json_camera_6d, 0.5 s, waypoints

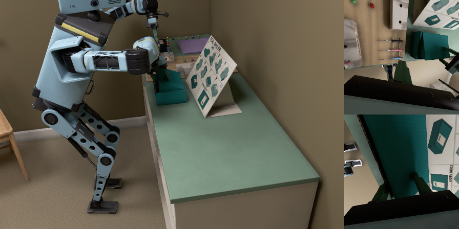R -50 -179 1825, 36 77 52, 93 -37 -9, 60. L -91 -440 2043, 17 97 17, -5 18 -98, 0. Base. Camera 918, -5 -85 -53
{"right": {"position": [-0.050, -0.179, 1.825], "rotation": [-0.121, -0.519, 0.846, 0.925, -0.368, -0.094], "gripper": 0.060}, "left": {"position": [-0.091, -0.440, 2.043], "rotation": [0.983, -0.161, -0.084, -0.054, 0.178, -0.983], "gripper": 0.000}, "base": [0.000, 0.000, 0.000]}

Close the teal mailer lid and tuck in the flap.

{"right": {"position": [-0.061, -0.164, 1.833], "rotation": [-0.121, -0.520, 0.845, 0.962, -0.273, -0.031], "gripper": 0.072}, "left": {"position": [-0.091, -0.440, 2.043], "rotation": [0.983, -0.161, -0.083, -0.054, 0.178, -0.983], "gripper": 0.000}, "base": [0.000, 0.000, 0.000]}
